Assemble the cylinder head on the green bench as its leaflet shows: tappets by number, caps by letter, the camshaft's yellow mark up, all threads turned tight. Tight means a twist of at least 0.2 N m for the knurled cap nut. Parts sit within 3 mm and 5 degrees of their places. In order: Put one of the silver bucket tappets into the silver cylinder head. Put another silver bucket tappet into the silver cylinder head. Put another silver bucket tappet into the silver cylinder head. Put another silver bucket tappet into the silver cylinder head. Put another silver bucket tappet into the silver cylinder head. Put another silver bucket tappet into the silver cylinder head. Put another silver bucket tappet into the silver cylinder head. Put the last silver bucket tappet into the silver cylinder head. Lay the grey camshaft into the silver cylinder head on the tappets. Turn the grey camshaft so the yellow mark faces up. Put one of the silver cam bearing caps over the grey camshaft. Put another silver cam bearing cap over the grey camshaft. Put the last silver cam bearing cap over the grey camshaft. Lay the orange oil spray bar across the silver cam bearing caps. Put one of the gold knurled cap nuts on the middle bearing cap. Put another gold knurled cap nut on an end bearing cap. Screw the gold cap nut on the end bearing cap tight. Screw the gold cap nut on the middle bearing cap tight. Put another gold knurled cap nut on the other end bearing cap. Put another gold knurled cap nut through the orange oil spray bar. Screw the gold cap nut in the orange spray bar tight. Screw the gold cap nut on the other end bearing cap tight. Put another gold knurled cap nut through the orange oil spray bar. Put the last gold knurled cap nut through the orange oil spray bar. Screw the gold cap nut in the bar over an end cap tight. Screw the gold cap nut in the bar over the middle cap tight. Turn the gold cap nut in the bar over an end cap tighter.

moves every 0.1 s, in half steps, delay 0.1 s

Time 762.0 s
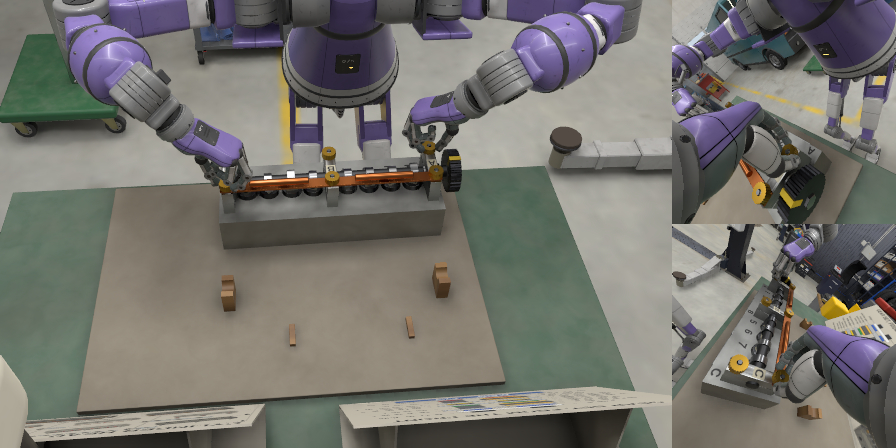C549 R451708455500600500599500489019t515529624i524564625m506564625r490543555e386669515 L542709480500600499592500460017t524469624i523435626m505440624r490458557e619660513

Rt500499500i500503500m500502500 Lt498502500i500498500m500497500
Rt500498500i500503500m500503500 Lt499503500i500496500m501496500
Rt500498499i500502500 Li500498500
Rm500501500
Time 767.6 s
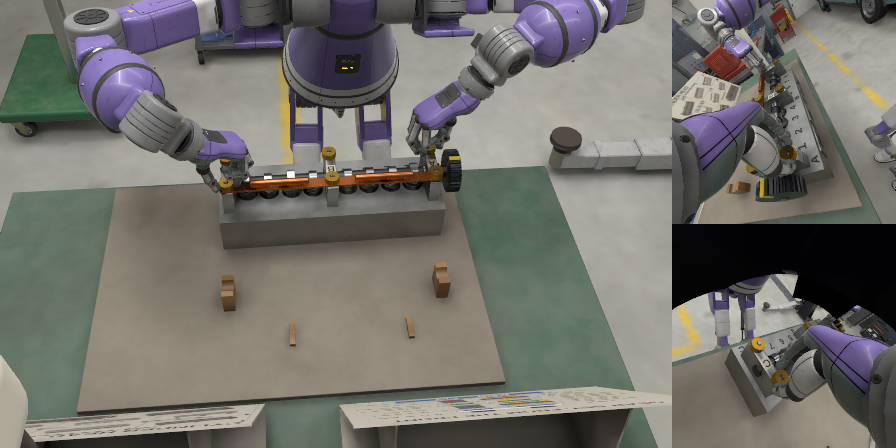C549 R451708455500600500582500557019t515530625i524564626m507564626r490540566e396668500 L542709480500600500595500530020t515471625i524436625m506437625r490460566e626659527

Rt504532486i498484494m499484493 Lt504468486i497516494m499515493
R500498500500502500500t505532486i497483494m499483492r500500497 L500498500500502500500t505468486i497517494m499515493r500500497
R500498500500516500500i497484494r500500497 L498498500498516500500r500500497
R500498502500532500500t505532486 L498498500500530500500t505472489i498516495m500513495
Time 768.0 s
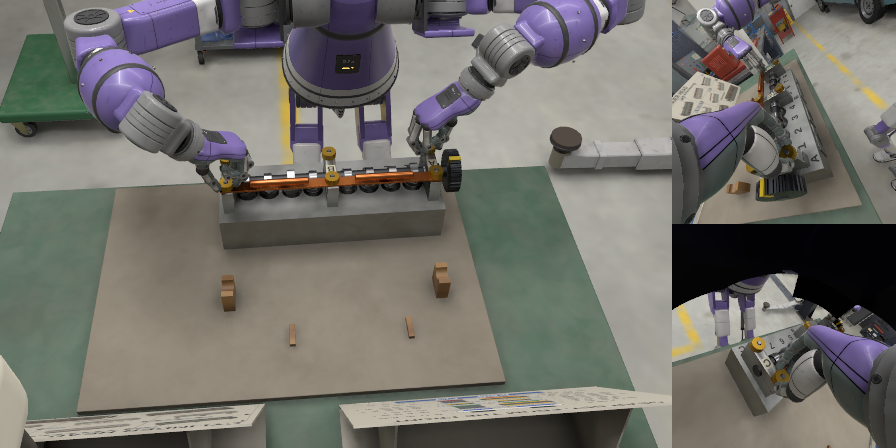C549 R451708455500600500583500556016t514532624i524562625m505563625r490540562e396668500 L542709480500600500596500528016t514468624i523436625m505439624r490460562e626659528

R500500500500538500500r500501497 L498498500500538500500t504477491i499514496m501510496r500500497
R500500500500540500500 L498498500500540500500t502473489i498516495m501511495e487492474
R502498502500540500500 L498500502500540500500t501470487i497518493m500511494r500499497
R502498502500542500500t510532486r500501498 L498500504500542500500t500468486i497519493m500512494
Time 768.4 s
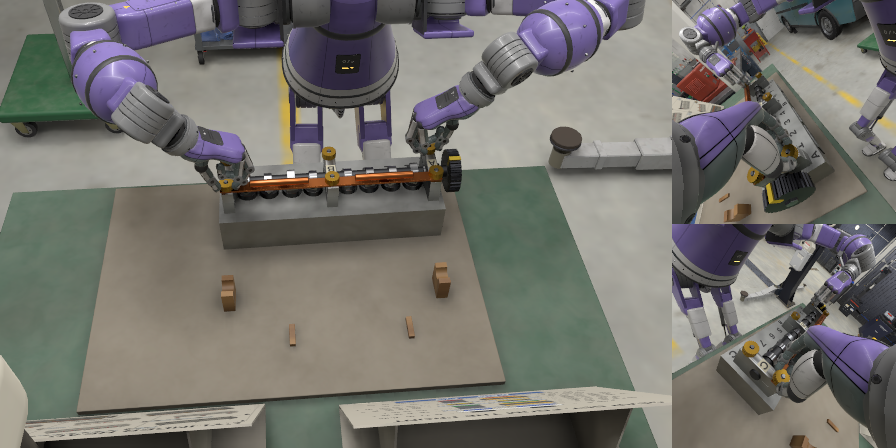C549 R451708455499600500595500532015t510532624i525562625m505563625r490541558e392669505 L542709480500600500600500502016t518469624i524435626m506441625r490460559e625659523

R502498500500542500500 L498500504502542500500t499469486m500511495
R502498500498542500500 L500498504502542500500m500510495r500499499
R500498500498540500500t511531486r500501499 L500498506502542498500t495469486m500509495
R500498500498538498500t509524491i497489496m500488495 L500498506500540498500t497477491i498515495m500506496
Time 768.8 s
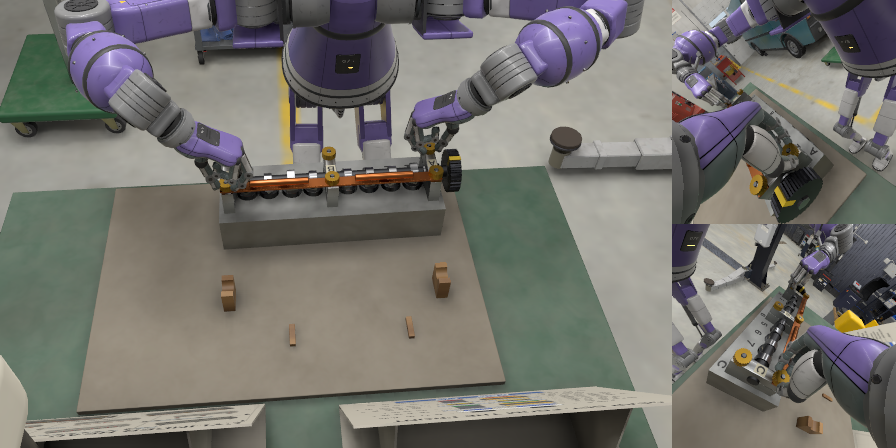C549 R451708455500600501600500503015t509532624i525561625m505563625r490542557e388670511 L542709479500600500597500474014t522468624i524435626m505443624r490458557e622659517

R500498500500524498500t504508498i499496499m500496499 L498498506500528500500t497492498i499506499m501502499
R500498502500510500500t501499500i500501500m500501500r500499501 Lt498501500i500501500m501499500r500501501
Rt502498500m500502500 Lt497502501i500499500m500498501
Rt502498500i499502500m500502500 Lt497502500i500499499m500497500
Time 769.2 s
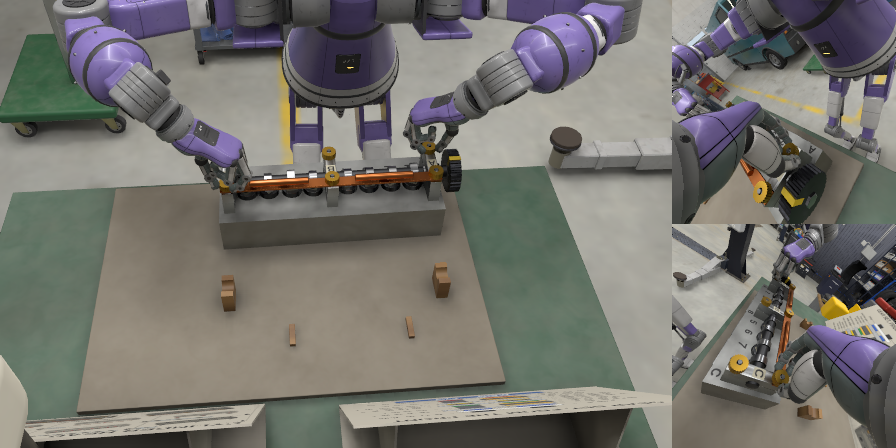C549 R451708455500600501599500489017t508531623i526563625m505564625r490542557e386670515 L542709479500600499592500460017t524470624i524434626m505442624r490459557e619660513

Rt502498500i499502500m500503500 L502500504t498502500i500498500m500497500
Rt502494500i500505500m500506500r500500501 Lt498504500i500495500m500492500r500500501
Rt504494501i499506500m501505500r500499505 Lt496504500i500498500m501491501r500501504
Rt504497501i499503500m501502500r500499505 Lt495503500m501491501r500501506
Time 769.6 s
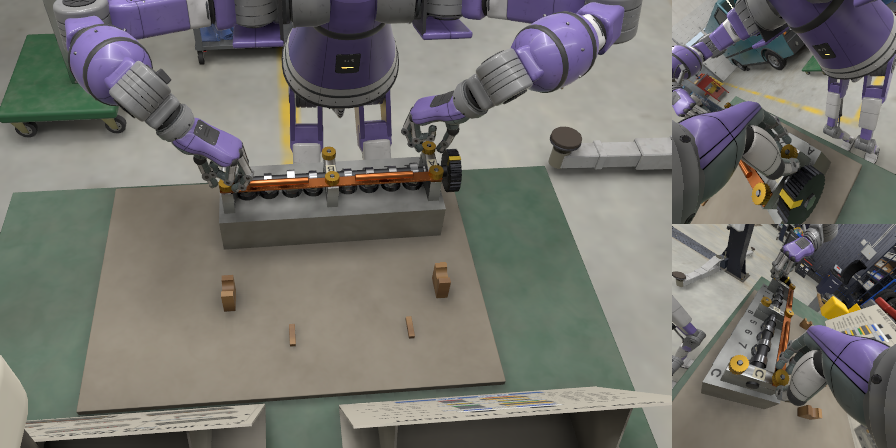C549 R451708455500600500599500488026t510526623i525567625m505569625r490542558e386670515 L542709480500600500591500459025t521473624i524430626m505435625r490459558e619660513

Rm501499500r500499506 Lt494502500m501497501r500501506
R500500500500494500500t502501500r500500504 L500500500500494500500t495502500r500500504
R500500498500460500500r500500503e513490472 L500500500500460498500t498500500r500500503e517492532
R500500498500422500500t501500500r500500502 L502500502500422498500
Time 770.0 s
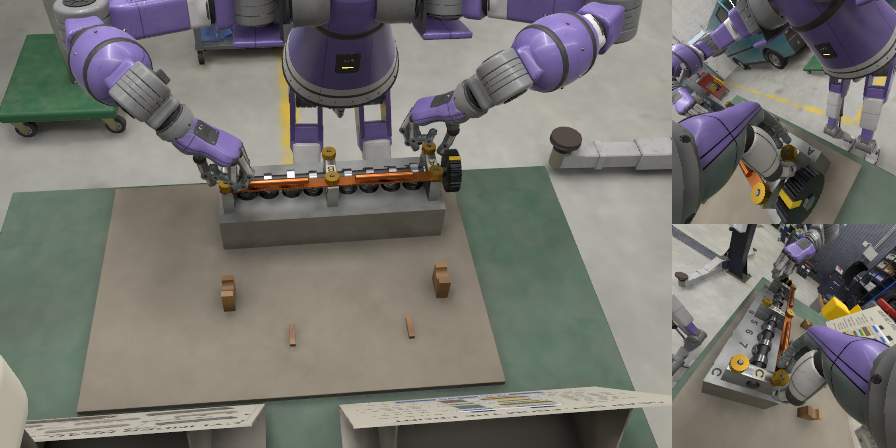C549 R451708456500600500600500493029t514525624i524569625m506569625r490540565e386670515 L542709480500600500593500463030t514475624i524431626m506430626r490460565e620660514

R502500498500404500500 L502500502500404500500t501500500
R502500498500406500500 L502500502500406502500e530498565
R502500498500438500500 L500498502500440502500
L498498502498476502500
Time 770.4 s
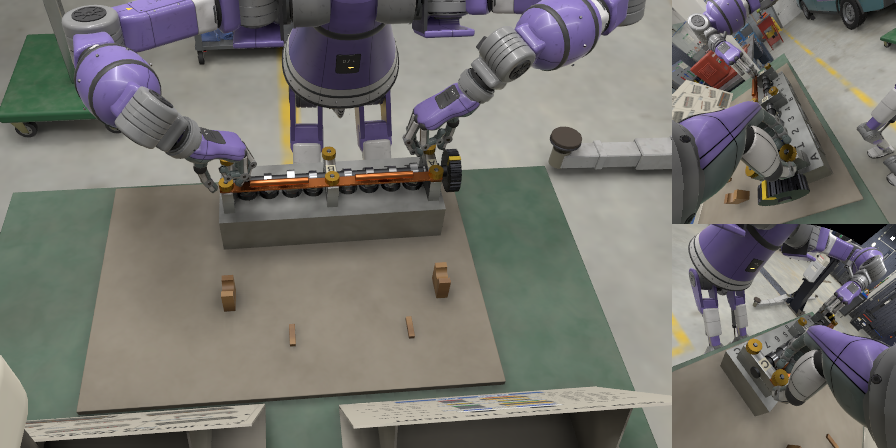C549 R451708455500600500585500553029t514525624i524569625m506569625r490540566e394669502 L542709480501600500597499526029t515475624i524431626m506431626r490460566e625659526

hold
Rt500503500i500498500m500497500 L500500500t500498500i499504500m500504500
Rt500508500i500492500m500492500 Lt500492500i499506500m500506500
Rt500505500i500493500m500495500 Lt500490500i500506500m500506500
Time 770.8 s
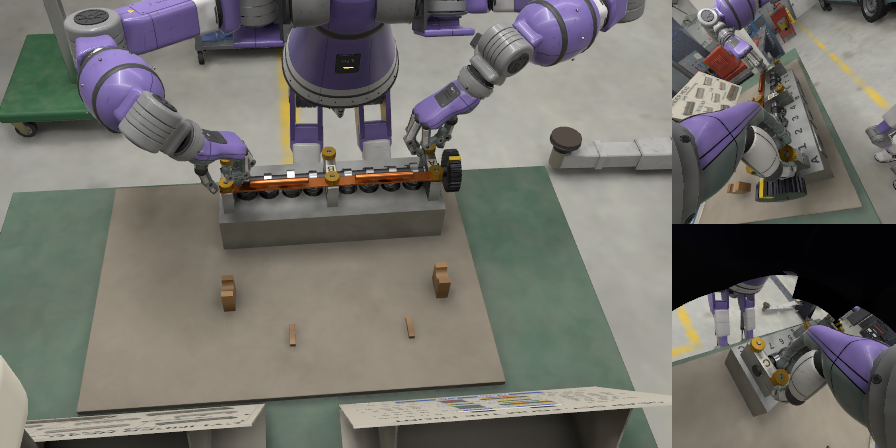C549 R451708455500600500582500557026t515526624i524567625m506567625r490540566e396668500 L542709481500600500595500530027t515474624i524433626m506433626r490460566e626659528

Rt500504500m500495500 Lt500496500i500506500m500506500
Rt501506498i499497499m500497498 Lt501495499i500504499m500503499
Rt502519494i498492497m500491496r500500497 Lt502482494i498510497m499509496r500499498
Rt504530488i497486495m500486493 Lt503470488i497515494m499514493r500500497
Rt504532486i497484494m499484493r500500497 Lt504467485i497516493m499515492r500500497
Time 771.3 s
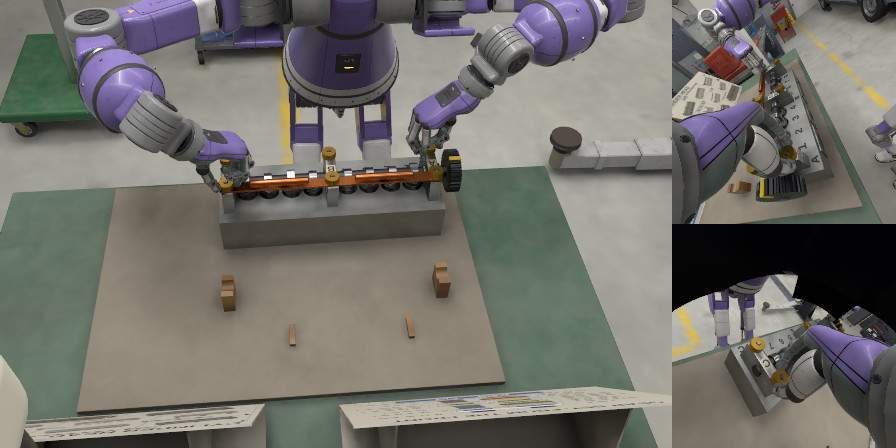C549 R451708455500600500582500557018t515530624i524564625m506563625r490540565e396668499 L542709480500600500595500530019t515471625i524437626m506438626r490460566e626659528

Ri497483494m499484493r500500497 Lt504466485i497518493m500515493r500500497
Lr500500497
Rr500500497 Lr500500497
Rr500501497 Lt503467485r500500497
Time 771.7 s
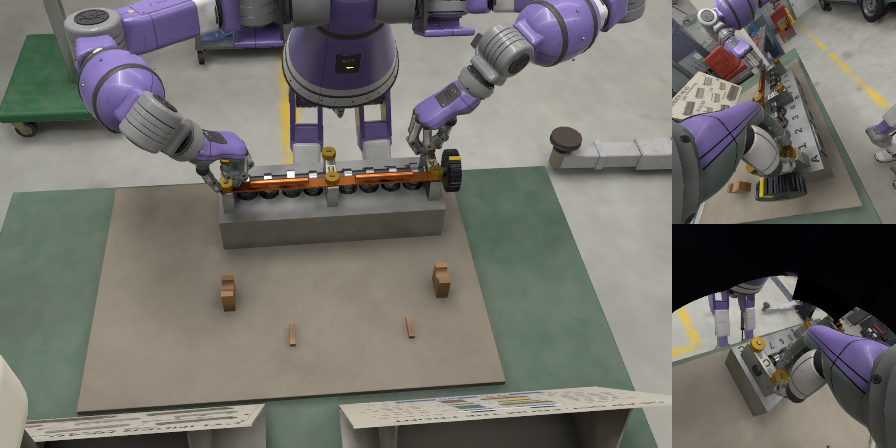C549 R451708455500600500582500557016t514532624i524563625m506563625r490540561e396669499 L542709480500600500595500530017t515469624i523437625m506438625r490460561e626659528

hold
R500500500500502500500r500501497 L498500500502504500500r500499497
R500500500500516500500 L498500500502516500500
R500500500500530500500 L498500500500530500500
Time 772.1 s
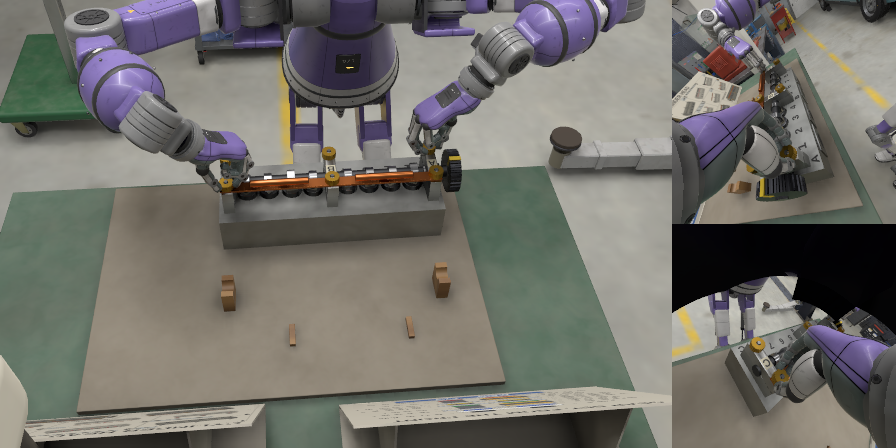C549 R451708455500600500583500556016t514532624i524563625m506563625r490542558e396669500 L542709480500600500596500529017t514469624i523437625m506438625r490459558e626659528

R500500500500540500500r500501499 L498500502500540500500i498519493r500499499
R500500500500542500500e479496533 L498500502500542500500
R500500502500542500500t508531487r500501499 L498498504502542500500
R500500502498540500500 L500498504502542500500t501468486m499512494r500499499
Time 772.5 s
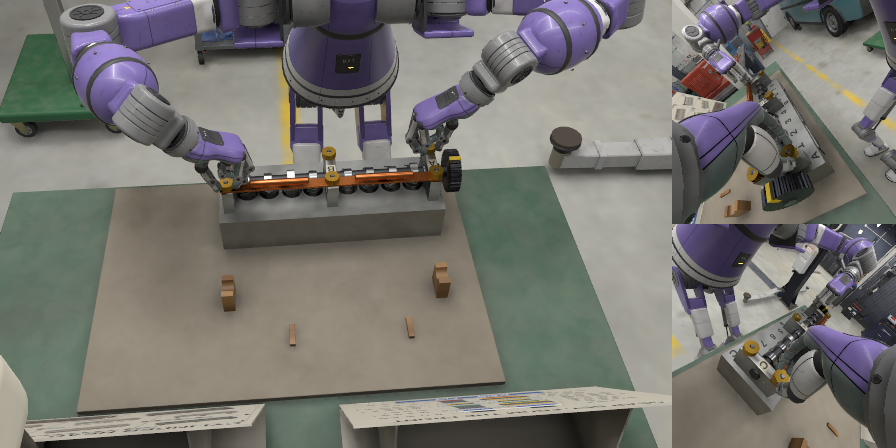C549 R451708455500600501594500534016t511532623i524563625m506563625r490543556e392669505 L542709480500600500600500506016t517469624i524436626m506440625r490458556e625659523

R500498502498540500500 L498500506502542500500
R500498502500540500500t512531487 L498500506500542500500t498470487m500510495e483496470
R500498500500542500500 L500498504500542500500
R500498500500538500500t516530487 L500498506500540498500t495471488m501508496
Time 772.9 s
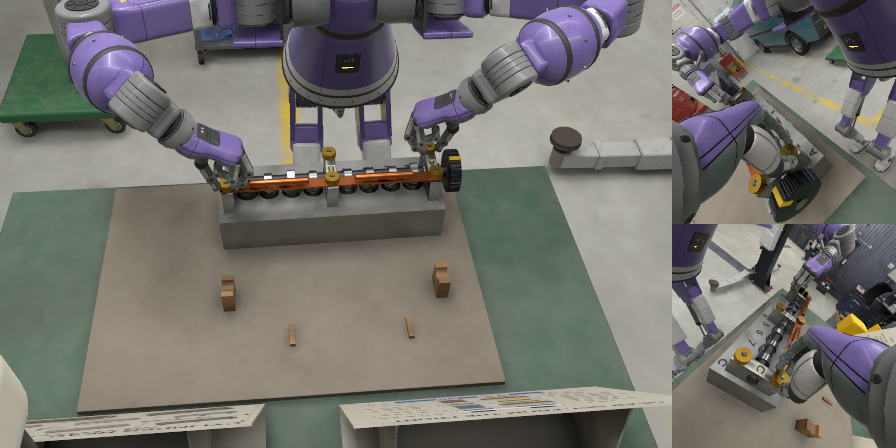C549 R451708455500600501600500507014t507533623i524562625m506562625r490543555e388669511 L542710480500600500597500478014t520468624i525436626m505442624r490457555e622659518

R500498500498526500500 L500498506502528498500t493472488
Lm501507497
Lt490473489m501506497
Rt516530487
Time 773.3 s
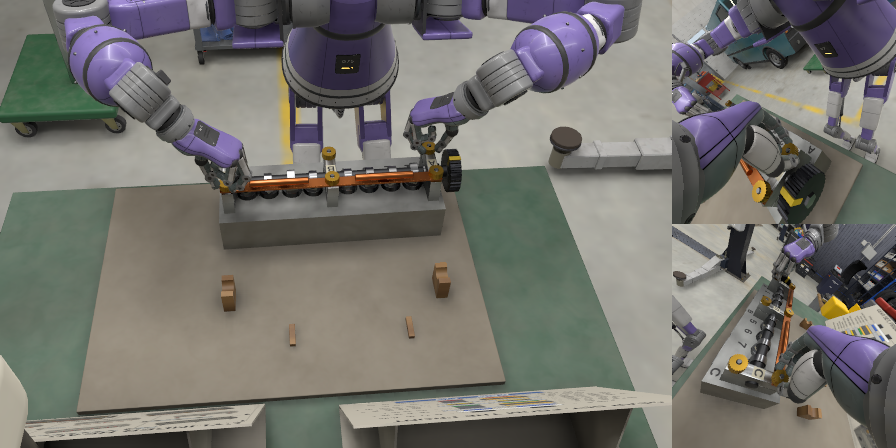C549 R451708455500600500599500489015t509532623i524562625m506562625r490543555e386670515 L542709479500600500592500461014t522468624i525435626m505443624r490457555e619659513

Rt512523491i497487495m500489495 Lt496480493i497515495m501504498
Rt504508498i499495499m500496499 Lt497493498i499505499m500501499
Rt499500500i500500499m500501500 Lt508501500i500499500m500499500
Rt498499500i500501500m500502500 L502498508500502500500t507502500i500499500m500498500
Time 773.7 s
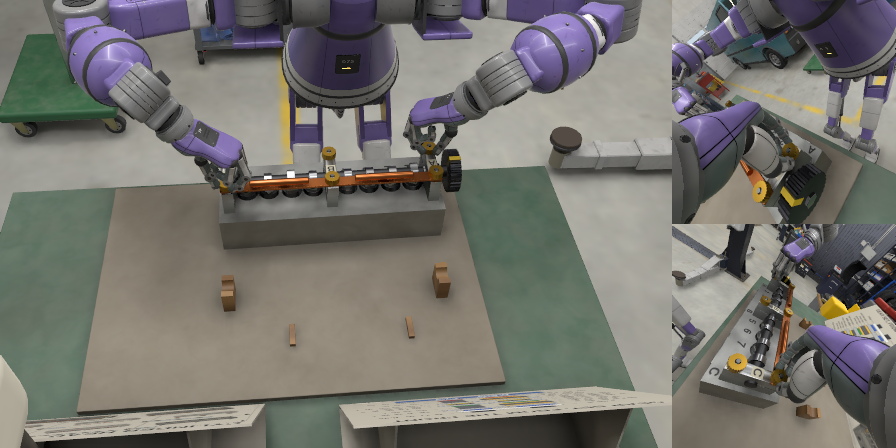C549 R451708455500600500599500489015t511532623i524564626m506561625r490543555e386670515 L542709479500600500592500461014t516468624i524434626m505443624r490457555e619659513

R500500504t499498500m500503500 Lt506502500i500498500m500498500
Rt500498500i500502500m500503500 Lt503501500i500498500m500498500
Rt502494500i500505500m500506500r500499502 Lt500504500i500495500m500493500r500501502
Rt504494500m500507500r500499505 Lt496506500i500497499m501490500r500501505
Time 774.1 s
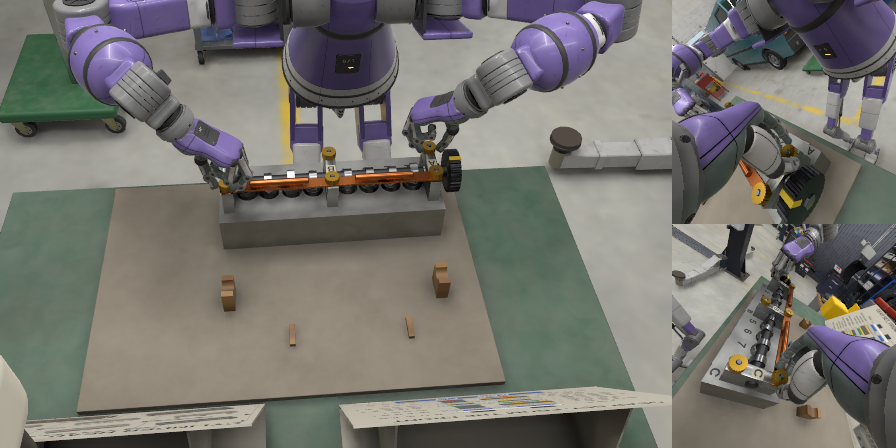C549 R451708455500600500599500488021t509529624i525565626m506565625r490543555e386670515 L542709480500600500592500460021t522471624i524432626m505439625r490457555e619659513

Rt504496500i499503500m500504500r500498507 Lt495504500m501490500r500502508
Rt504498501m500501500r500498506 Lt494503500i499501499m501496500r500502506
R500496500t503498501i499502500m500501500r500499505 L500498500t494505500i499499500m501498500r500501505
R500480500500498500500i500502500 L498480500
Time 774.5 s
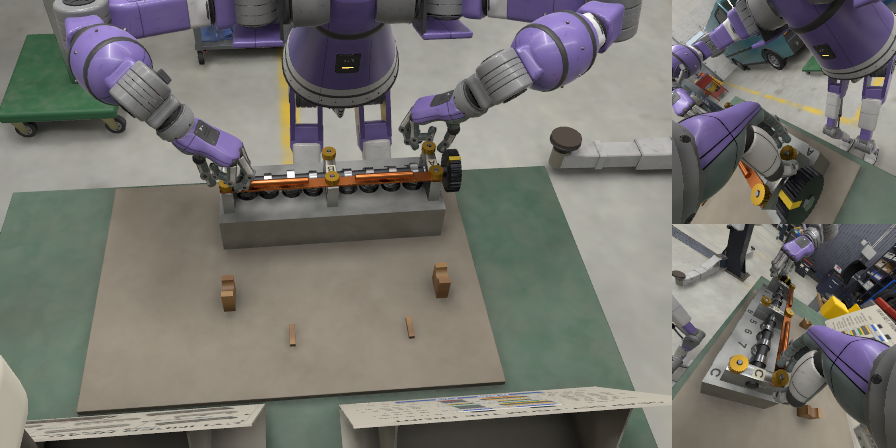C549 R451708455500600500599500488031t513524624i524570625m506571625r490541562e386670515 L542709480500600500592500460030t518474624i524430625m506429625r490459563e619659513

R500462504500494500500r500500502 L492460498500498500500t497505500r500500502e494476500
R500464512500484500500 L466458497500484500500t499503500
R499478520500472500500r500500501 L436470496500470500500t501500500r500500501
R497488524502466500500e502492492 L418484494500464500500
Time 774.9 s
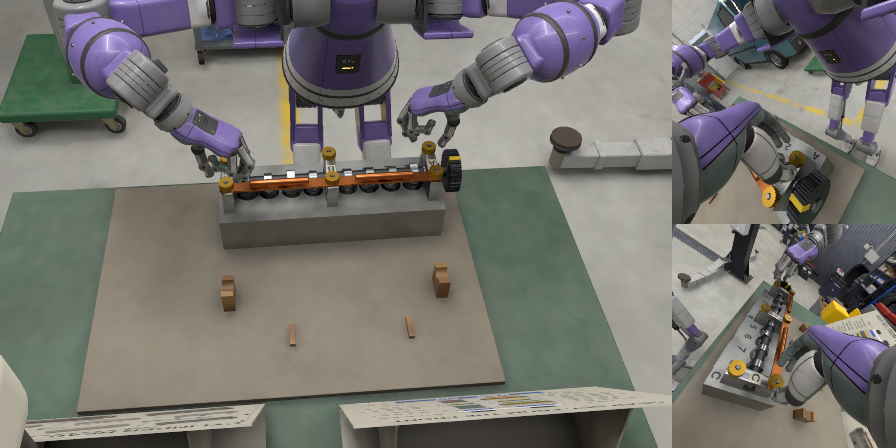C549 R451702456500600500600500494034t515522625i524572625m506572625r490540565e387669514 L539703480500600500593500464036t513480624i523429625m506428625r490460565e618655513

R497494524502464500500e504492490 L414490493500464500500
R499494526500462500500e506494490 L412494495500462502500
R499496526500462500500e506498488 L410496495500460502500
R499494526500464500500e506496490 L412494495500460502500
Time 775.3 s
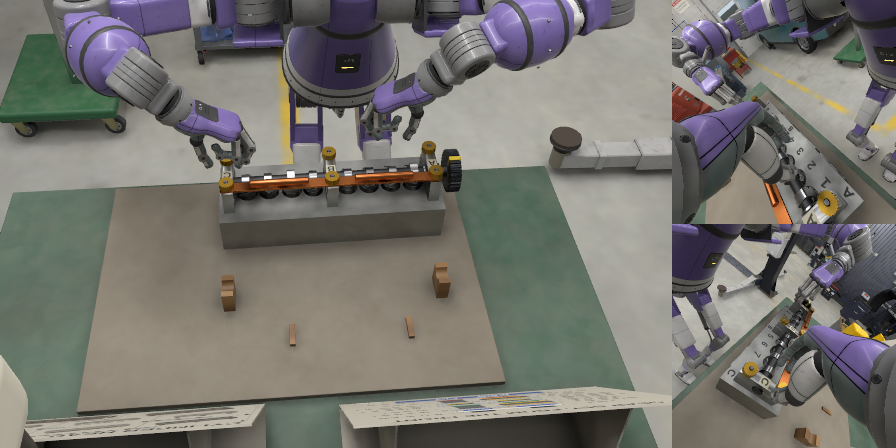C549 R450701462500600500598500519034t515522625i524572625m506572625r490540566e388668513 L522700479501600500599499489036t515479624i523429625m506428625r490460566e610648506

R499496526500464500500 L412494495498460500500
R499496526500464500500 L414496495498462500500e427442476
R499496526502464500500 L418502494498464502500e429460474
R499496526502464500500 L442520496500474502500e447486474
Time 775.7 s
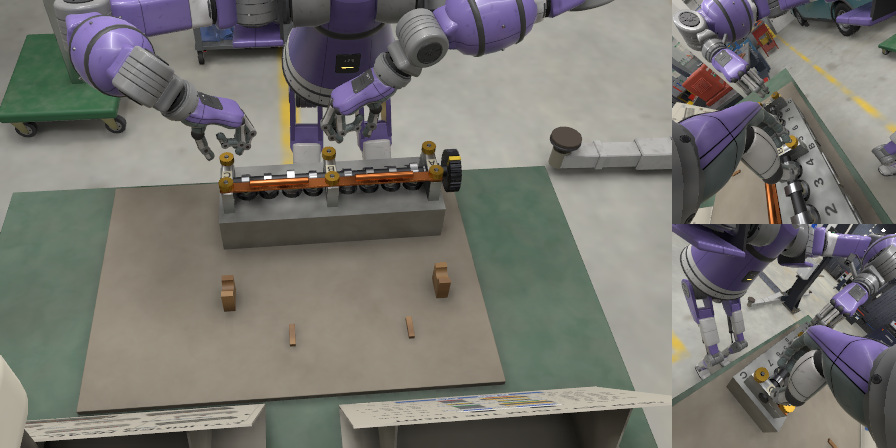C549 R450700467500600499590500544034t515522625i524572625m506572625r490540566e389667511 L504699477501600500599499517035t515479624i523429625m506428625r490460566e597636501

R499502524500464500500 L466534497500484502500
R498518516500476502500 L490528498
R500534510500486502500
R500528504
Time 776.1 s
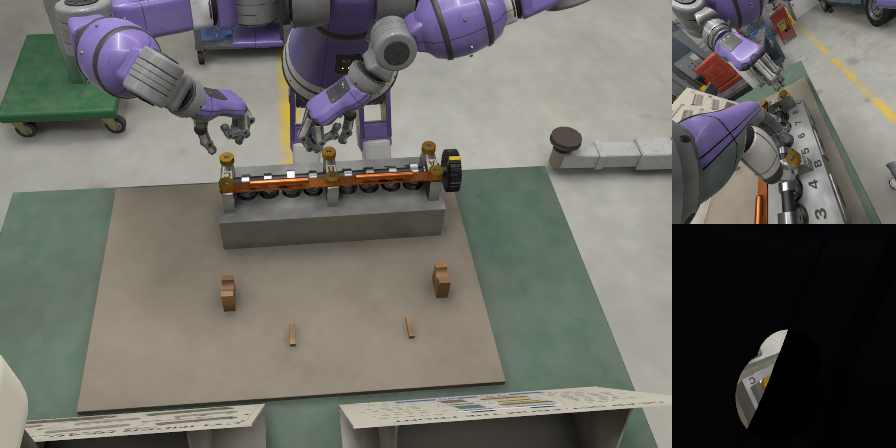C549 R449701472500600500577500564034t515522625i524572625m506572625r490540566e390667509 L495704477501600501595499530035t515479624i523429625m506428625r490460566e588634497

hold
hold
hold
R498510500 L500510498
R498520498502502498500 L500518498498500500500
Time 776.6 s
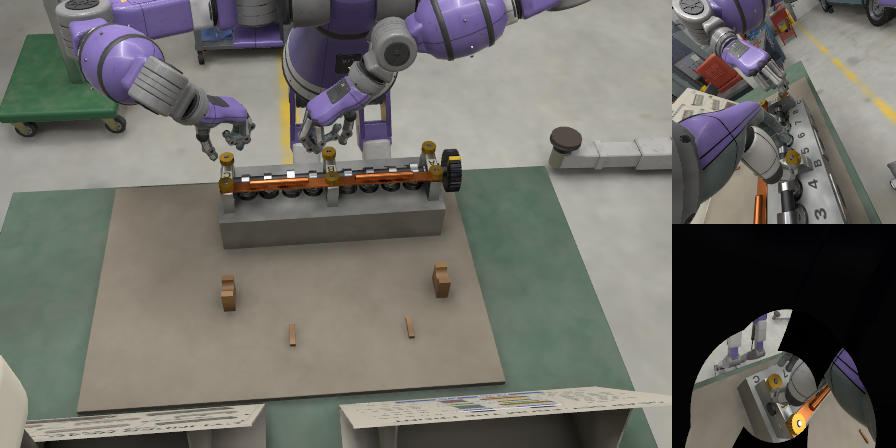C549 R450704472500600500576500565034t515522625i524572625m506572625r490540566e389668509 L496704477500600500595500530035t515479624i523429625m506428625r490460566e589634497

R498526498 L500524498
R498524500 L500522500
R500516502 L500514500
hold
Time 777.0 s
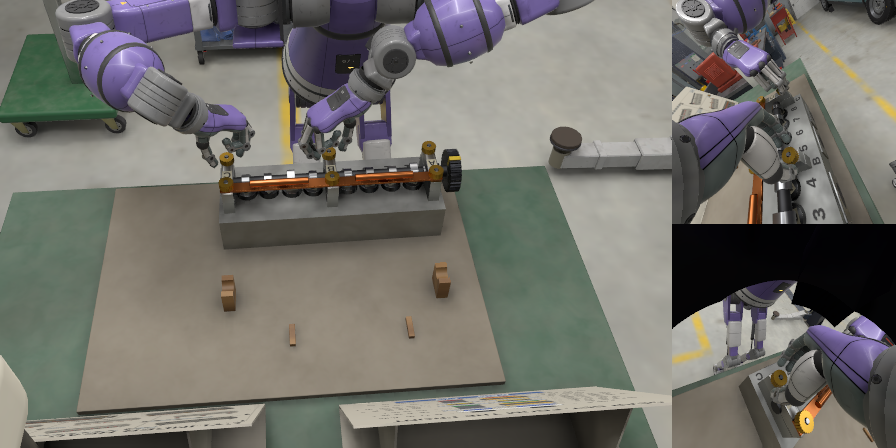C549 R449709472501600501576499564034t515522625i524572625m506572625r490540566e389670510 L496708476500600500595500530035t515479624i523429625m506428625r490460566e588635496

hold
Rt500504500i500497500m500498500 Lt500498500i500502500m500502500
Rt500509500i500491500m500492500 Lt500492500i500508500m500508500
Rt500512500i500488500m500488500 Lt500489500i500512500m500511500
Rt500504499i500498499m500499499 Lt500489500m500510500
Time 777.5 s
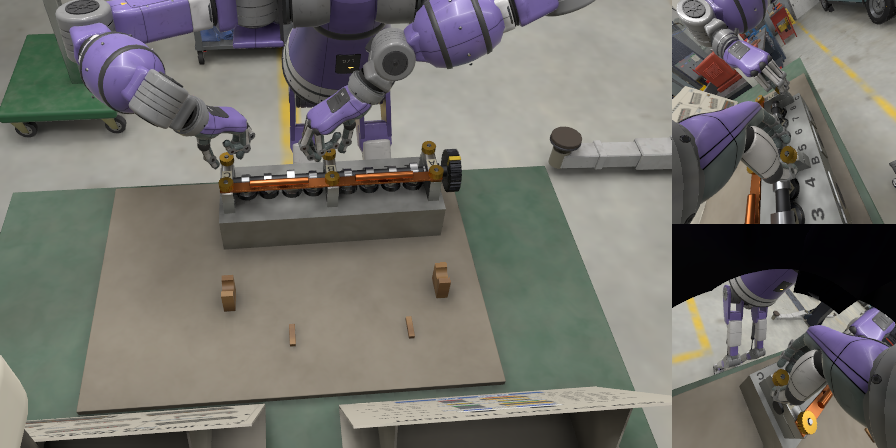C549 R449709472501600501576499565028t515526625i524568626m506569625r490540566e389670510 L496709476500600500595500530030t515476624i523431625m506431625r490460566e588635495

Rt501514496i499495498m500496498r500500498 Lt500502500m500504500
Rt503526490i498489496m500491495r500500497 L500502500t501495499i499504499m500502499
Rt504532486i497485495m499486494 Lt502481494i498510496m499507496r500500498
Rr500500497 Lt503468488i498515494m499512494r500500497
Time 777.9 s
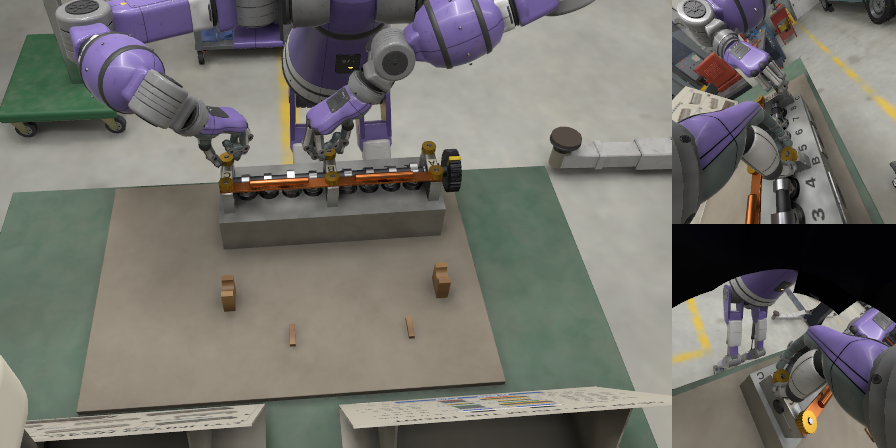C549 R449709472501600501576499565018t515531624i524564625m506565624r490540564e389670510 L495709476500600500595500530021t515473625i524438626m506438625r490460566e588635495

R502498500500502500500t504531486i497484494m499485494r500500497 L502500500500502500500t504466486i498516494m499513494
R502498500500516500500 L500500498500516502500i497517493m500514494r500500497
R502498500500530500500r500500497 L500500500500530502500i497518493r500500497
R502498500500538500500 L500500500500538500500t505471488i497517494m500511495
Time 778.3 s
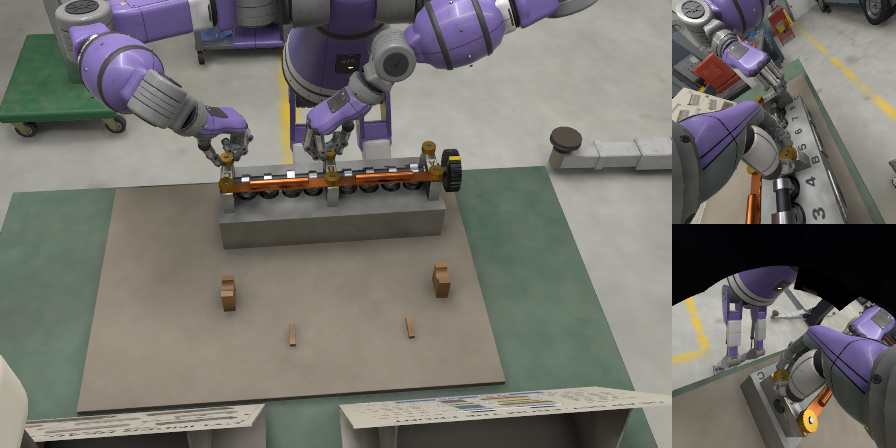C549 R449709472500600501579499562016t515532624i523563625m505564624r490540561e388670511 L496709476500600500597500526016t514470624i524438625m506440624r490460563e589637495

R502498500498542500500 L500500502500540500500t504468486i497519493m499512494r500500497
R502498500498542500500t504530487r500501498 L500500504500542500500
R502498500500542500500 L500500504500542500500t501468487i496520492m500511495r500499497e495542480
R504498498500542500500 L498500502500542500500t500469487
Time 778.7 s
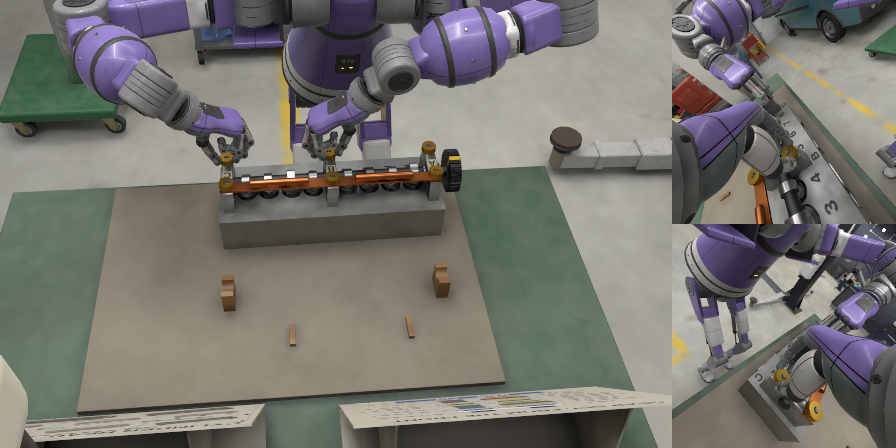C549 R449709472500600500592500538016t512533624i523563625m505564624r490541558e385671518 L496709476499600499600501499015t518469624i525437626m505442624r490460559e591648490

R504498498498542500500t508530487i498485495r500501499 L498500502502542500500
R502498498498542498500 L500500504502544498500t496471488m500508496r500499499
R502498498500540498500t507523491i498489496m501489495 L500500506500540498500t497478492i497516494m500505497
R502498498500528500500t503508498i498497499m500496499 L500500506500526500500t497493498i499506498m500501499
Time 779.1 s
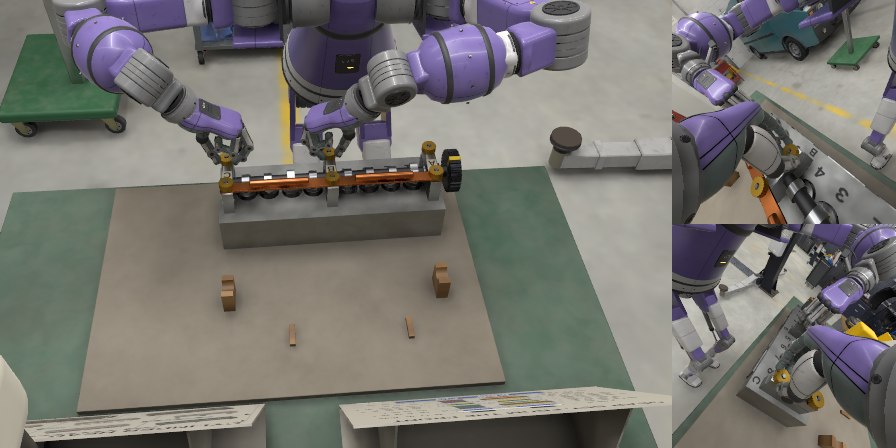C549 R449709472500600501599500511015t510533623i525562625m505564624r490542557e383672525 L495709475499600500596501471014t523469624i525436626m505444624r490458557e589655486

R502498498498512500500t501499500i499501500m499500500r500499501 Lt498501500i501500500m500498500r500501501
Rt501499500i499502500m499501500 Lt497502500i500499500m500497501
Rt501499500i499502500m500502500 Lt497502500i500499500m501497501
Rt501499500i500502500m500503500 L500500504500502498500t498502500i500498500m501498500
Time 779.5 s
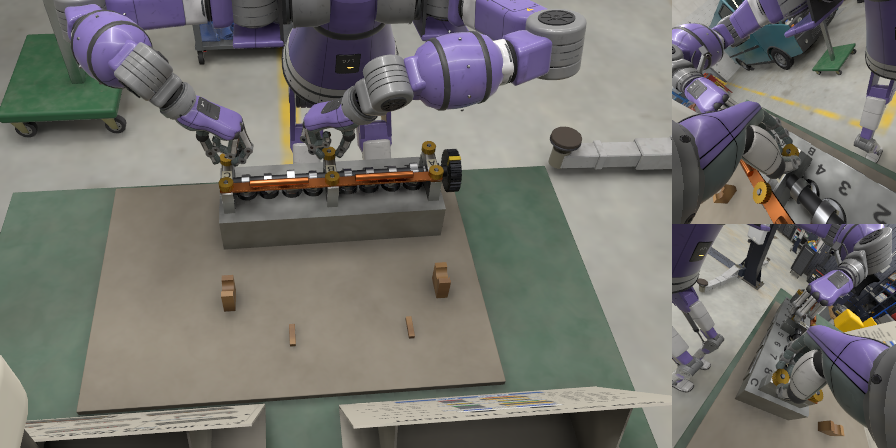C549 R449709472500600500600500499019t510530624i524565625m505565625r490541557e382672527 L495709475499600499592501461018t523471624i525434626m505442624r490459557e587658485

Rt501497500i500503500m500503500 Lt498505500i500495500m500492500r500500501
Rt501496500i500503500m500501500 Lt495506500i499496499m501490500r500501504
Rt501496500i500502500r500500501 Lt495503500i499499499m501490500r500501506
Rt502497500i499500500m501500500r500499504 Lt496500501m501496501r500501506
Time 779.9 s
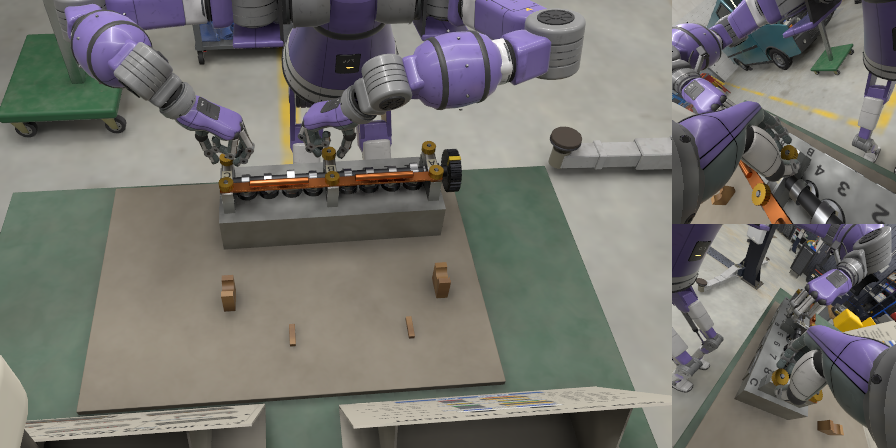C549 R449709472501600500600499499025t511527624i524568625m505568625r490541557e382672528 L495709476500600500592500460028t520476624i525430626m505434624r490459559e587658485

R500500500500494500500t503499500i500499500r500499506 L500500498500494500500m500500501r500500504e502492502
R500500500500460500500i500500501r500499506 L500500498500460500500t499499500e519462519
R500500500500424500500i500501500m501501500r500500504e518486433 L502500500500424500500t499499500
R500502500502412500500t501500501 L502498500500412500500r500500501
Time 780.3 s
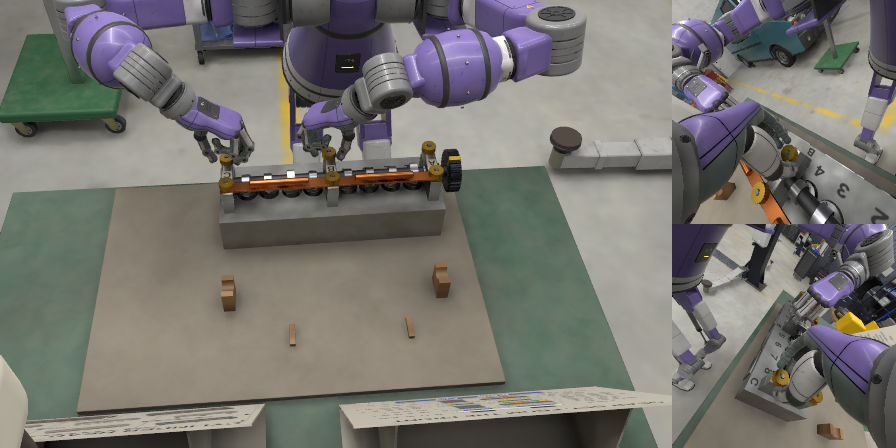C549 R449709472501600500600499509028t513525624i524568625m506568625r490540563e383672525 L495709476500600500595500469030t516476625i524431625m506431625r490460565e588655486

R500498500500420500500r500500501 L502498500500420502500
R500500500500436500500r500500501 L500498500500436502500
R500500500500464502500t501500500 L500498502500464502500
R500500500500488502500
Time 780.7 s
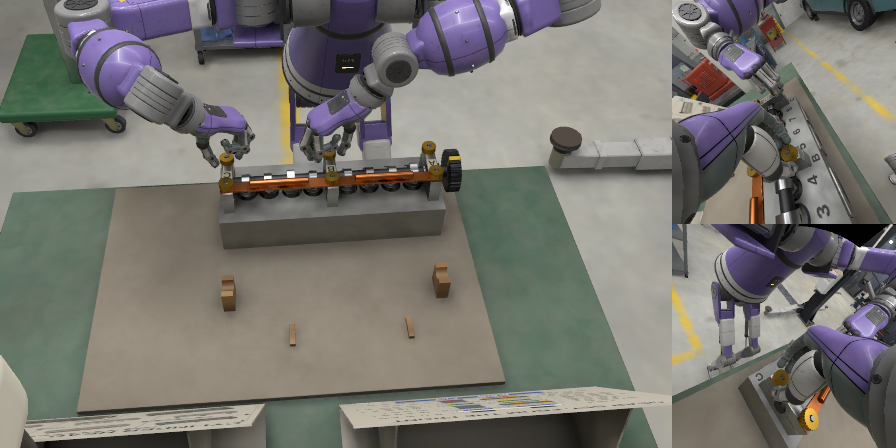C549 R449709472501600500579499561029t514525625i523569625m507569625r490540565e388670512 L496709476500600500597500525029t515475625i524431625m506431625r490460566e588637494

R500500498
Rt500505500i500497501m500497501 Lt500495500i500504500m500505500
Ri500491501m500491501 Lt500494500i500510500m500510500
Rt500505500i500492500m500493500 Li500505500m500505500
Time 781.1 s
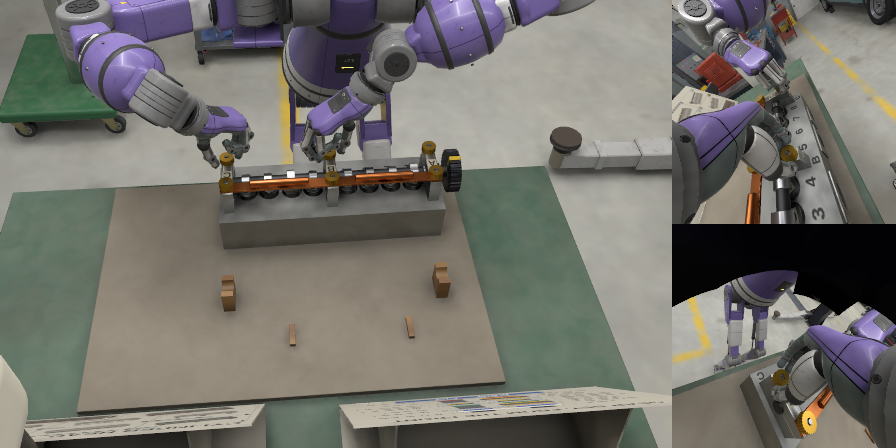C549 R449709472500600500576500565028t515526624i523569625m507568625r490540566e389670510 L496709476500600500595500530028t515474625i524432625m506432625r490460566e588635495

Rt500505500i500493499m500499499 Lt500500499i500505500m500506500
Rt500504499m499496498 Lt501489497i499505498m500503498r500500499
Rt502517494i499490497m499490496r500500498 Lt502476492i498511496m500509495r500500497
Rt503524491i498486495m499486495r500500497 Lt504465486i497516494m499514493
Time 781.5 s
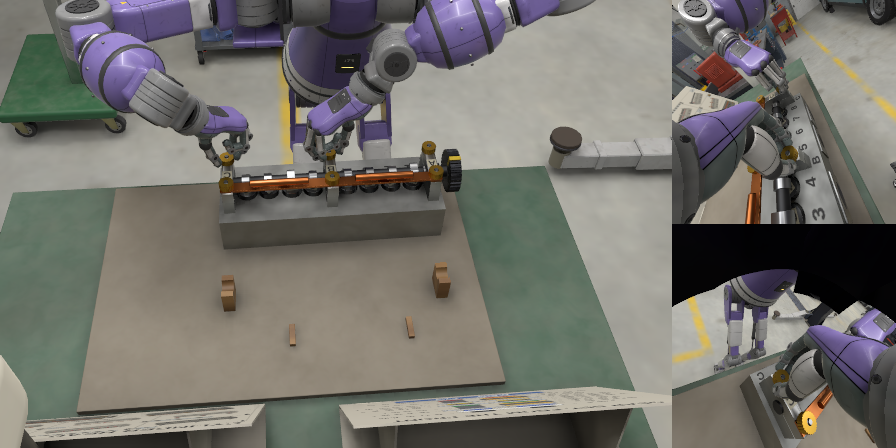C549 R449709472500600500576500565019t515530625i524563626m506565626r490540566e389670510 L496709476500600500595500530018t515471624i524437625m506439625r490460565e588635495

Lt504468487m499512494r500500497
R498500500500506500500r500500497 L498498500500506500500t503477492i498512496m500509496r500500497
R500500500500520500500r500500497 L498500500500520500500i498513496
R500500500500534500500t503524491i497486495m500487495 L498500500500532500500t504475491i497514495m500509496r500500497
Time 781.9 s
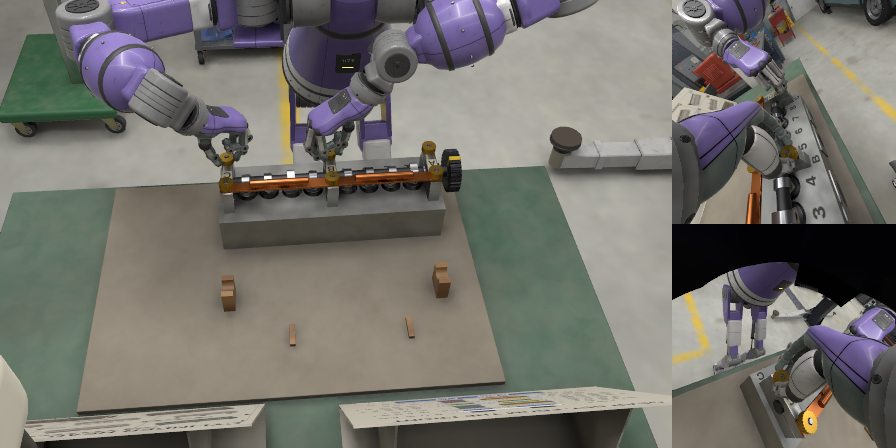C549 R449709472500600500578500563016t515531624i525562626m506563625r490540562e389670510 L496709476500600500596500527016t515469624i524437625m506440624r490460561e588635495

R500500500500540500500t504527489i497485495m500485494r500501497 L498500500500540500500t504472489i497515495m499510496r500499497
R500500500500542500500t506530487i496484494m499483493 L498500502500542500500t503469487i497517494m499511495e507548480
R500500500500542500500t507531486i496484493m499482491r500501497 L498500502500542500500t502467486i498519493r500499498
R500500500500542500500t509531487i497485494m498482492 L498500502500542500500r500499498
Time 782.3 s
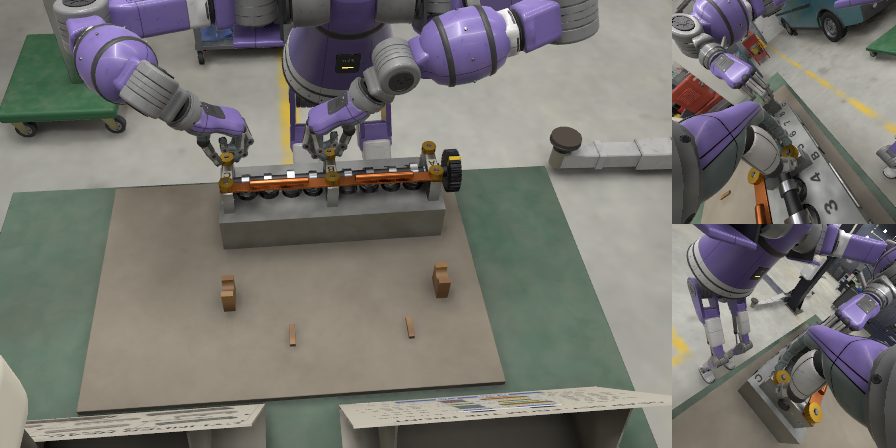C549 R449709473500600501592500539016t510531624i524560625m507564626r490541559e386671516 L496709475500600499600500500015t518469624i523436626m505442624r490459558e591645491

R500498498498540500500t511530488m499483492r500501498 L498500502502542500500t499468486
R500498498498540500500 L498500502502540500500
R500500498500542498500t513528489i496488495r500501499 L496500502500542500500t496471487m501507496r500499499e481526483
R502498500500538498500t508517495i497492498m499489496 L496498504500536500500t496482494i497512496m501504498
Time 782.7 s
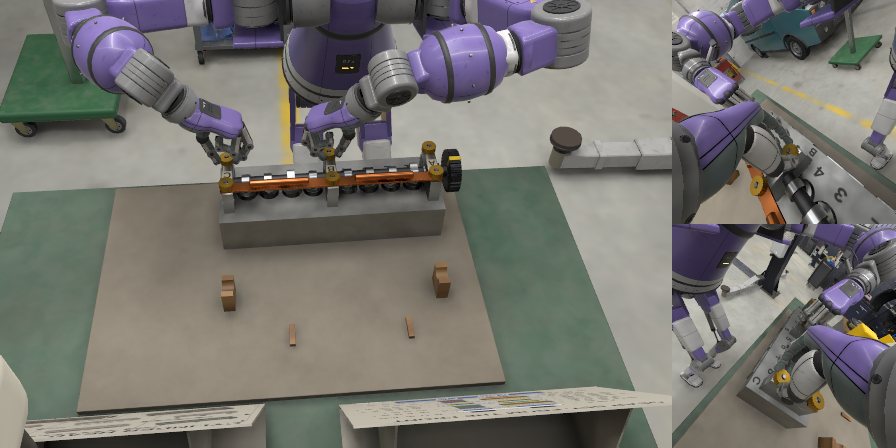C549 R449709473500600501599500512015t511531624i526559625m507564626r490542556e383672524 L496709475499600500596501472013t522468624i526436626m505444623r490458556e589654487

Rt499503499i499499500m499498499 L498498504500522498500t497497500i499503500m500499500r500500501
R500498496498508500500t497499500i501502500m499500500r500499501 Lt497501500i501500500m500498500r500501501
Rt498499500i500502500m500501500 Lt497501500i501499500m500497501
R500500498t499499500i500502500m500502500 L500500504t497502499i500499499m500497500
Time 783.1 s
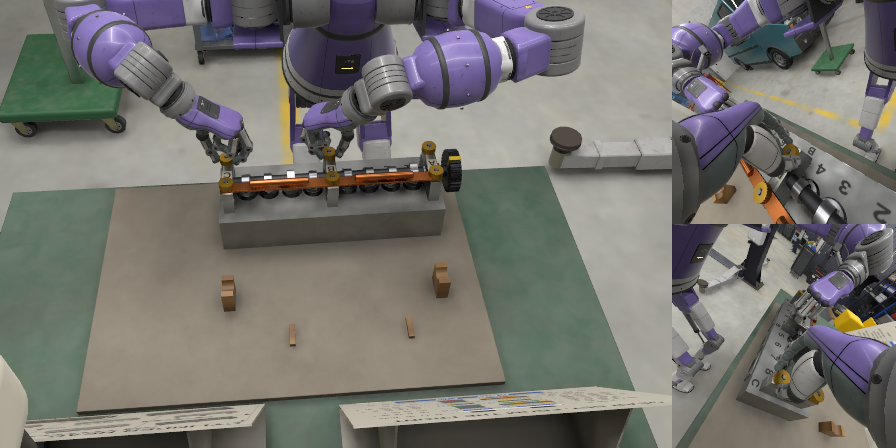C549 R449709473501600500600499499019t510529624i526561625m506566626r490542556e382673528 L495709475500600499592500460017t524470624i526434626m505442624r490458557e586656485

Rt499498500i500502500m500502500 Lt498502500i500498500m500497500
Rt501495499i500507499m500505499r500499503 Lt497505500i499495500m500491500r500501502
Rt503496500i499508499m500502499r500499505 Lt494505500i499497500m501490501r500501505
Rt505497500i498505500r500499506 Lt495503500r500501506
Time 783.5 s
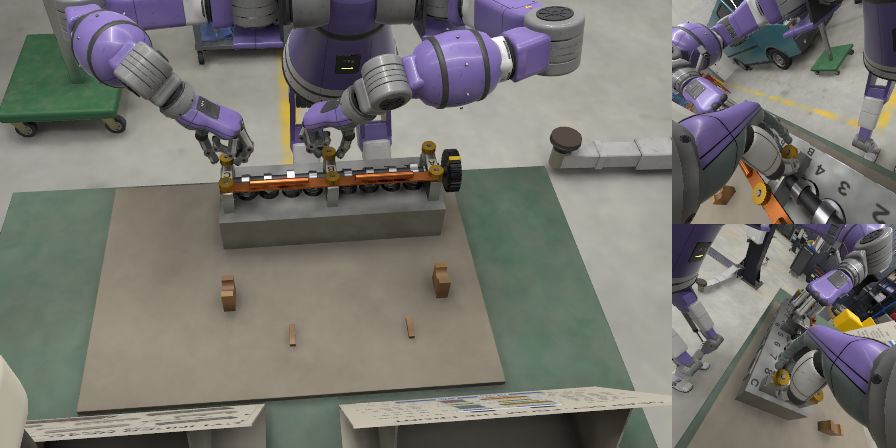C549 R449709472501600500600499498026t510526624i526566625m506569626r490541559e382673528 L495709476500600500592500460026t520474624i525431626m505436624r490459558e586656485

Rr500500505 Lt496500500i499501500m501498501r500501506
R500500500500486500500r500500504 L500500500500486500500r500500504
R500500498500448500500e511486454 L500500500500448500500
R500500498500418500500 L502500500500418500500r500500501
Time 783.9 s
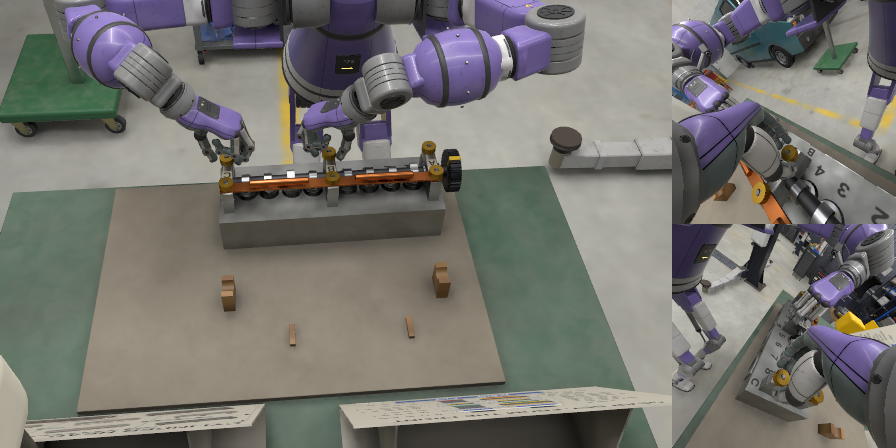C549 R449709473501600500600499506030t514525624i524569625m506569625r490540565e382673527 L495709476500600500594500467030t515476624i524431626m506431625r490460565e587656485

R502500498500414500500r500500501 L502498500500416502500r500500501
R500502498502422502500t501500500 L502500502500422502500e489400546
R498500498500444502500 L500498502500442502500
R500498500500474500500
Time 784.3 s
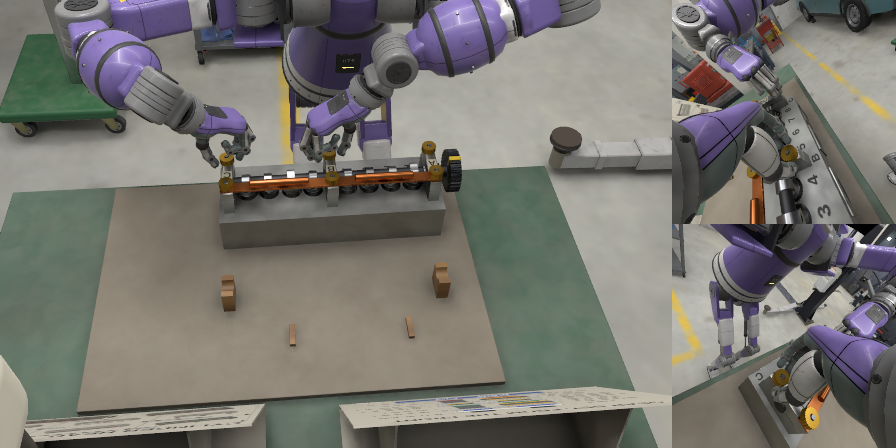C549 R449709472500600501580499560030t515525624i524569625m506569625r490540566e388670513 L496709476500600500597500524029t515475624i524431626m506432625r490460566e589639493

Re502492496
Rt500499500 Li500502499
Rt500505500i500494500m500494500 Lt500494500i500507499m501505500
Rt500510500i500490500m500490500 Lt500490500i500506500
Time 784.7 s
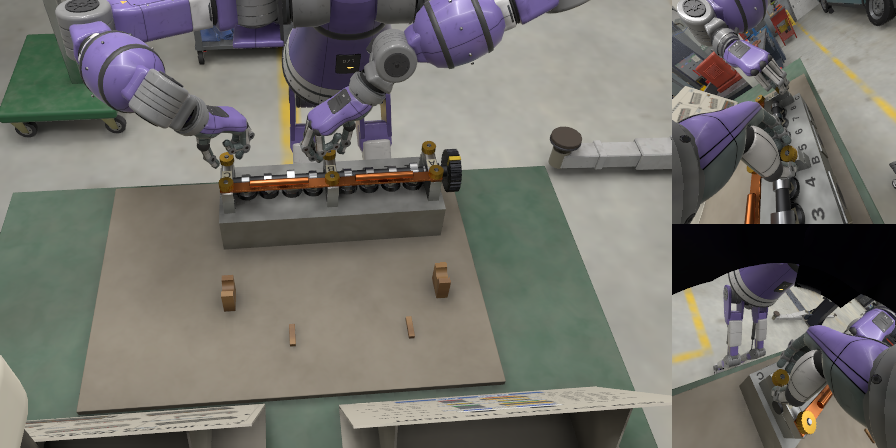C549 R449709472501600501576499565030t515524624i524569625m506569625r490540566e389669510 L496709476500600500596500530028t515475624i524432625m506432625r490460566e587634496

Rt500504499i499498499m500498499r500500499 Lt500495500m500505500
Rt501514496i499495498m500494497r500500497 Lt500501500i500499500m500505500
Rt503525490i498490496m499489494 Lt500492498i499504499m500503499
Rt504530488i498486495m499486494r500500497 Lt502478493i498511496m499508496r500500498
